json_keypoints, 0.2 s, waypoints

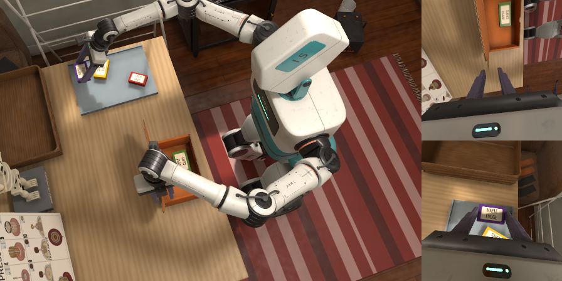R 709 -457 84, 56 -1 -83, -1 -100 0, 79. L 544 175 260, -1 11 -99, -100 3 2, 36. Base. Camera 547 502 1588, -14 -32 -93, -95 32 4
{"right": {"points": [641.8, -455.3, 182.7, 710.0, -407.3, 83.4, 708.5, -505.8, 83.6]}, "left": {"points": [545.9, 161.4, 379.2, 516.5, 175.9, 260.4, 572.5, 174.1, 259.5]}, "base": [0.0, 0.0, 0.000]}

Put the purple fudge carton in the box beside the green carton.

{"right": {"points": [609.2, -418.6, 193.0, 677.1, -371.1, 93.6, 675.6, -467.8, 93.4]}, "left": {"points": [546.1, 161.8, 378.8, 516.7, 176.3, 260.0, 572.7, 174.5, 259.1]}}
